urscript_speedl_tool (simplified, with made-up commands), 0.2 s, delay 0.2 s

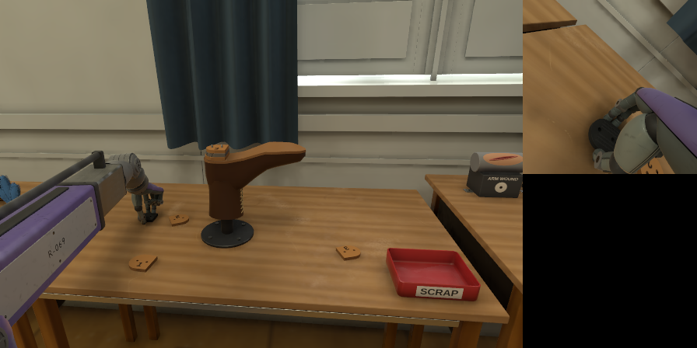R -364 498 959, 0 100 0, 11 0 99, 41, tips 15 20 122, 24 76 123, 7 76 123, -8 29 64, -17 31 56. Camera 513, -1 36 93, 100 2 0

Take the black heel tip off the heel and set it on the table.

speedl(in_tool([0.000, 0.003, -0.048, 0.00, 0.00, 0.00]), a=5)
rq_move(134)
set_thumb([0.000, 0.000, 0.000])
set_index([0.000, 0.005, 0.001])
set_middle([0.000, 0.005, 0.001])
set_ring([-0.003, -0.001, 0.006])
set_little([-0.005, 0.000, 0.000])
